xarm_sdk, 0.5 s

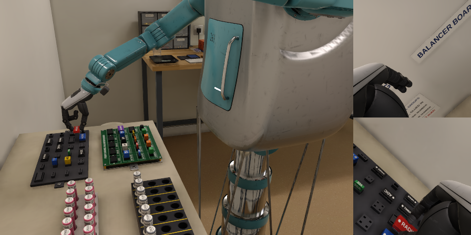R 497 -303 58, 0 0 -100, 100 -1 0, 6, tips 16 32 124, 15 62 125, 7 44 67. L 517 -36 506, 0 0 -100, -100 0 0, 96, tips 15 12 123, 21 -106 124, 4 -106 125. Base. Camera 397 654 476, -23 -89 -39, -97 25 0
right.set_servo_cartesian([497.0, -302.7, 57.7, -180.0, 0.0, 89.3])
right.set_gripper_position(51)
right.move_thumb(15.5, 32.2, 124.0)
right.move_index(15.4, 62.1, 124.9)
right.move_middle(6.7, 43.7, 67.1)
left.set_servo_cartesian([516.9, -36.3, 505.7, -179.8, -0.1, -90.0])
left.set_gripper_position(850)
left.move_thumb(15.2, 12.0, 123.1)
left.move_index(21.2, -105.7, 124.2)
left.move_middle(4.1, -106.2, 125.3)
base.move(0.0, 0.0, 0.0)

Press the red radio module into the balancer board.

right.set_servo_cartesian([382.6, -313.5, 73.7, -180.1, 0.1, 88.9])
right.set_gripper_position(0)
right.move_thumb(16.4, 43.6, 120.5)
right.move_index(17.6, 51.6, 121.0)
right.move_middle(6.7, 44.2, 63.9)
left.set_servo_cartesian([516.5, -36.5, 506.0, -179.7, -0.1, -90.0])
base.move(0.0, -0.1, 0.0)
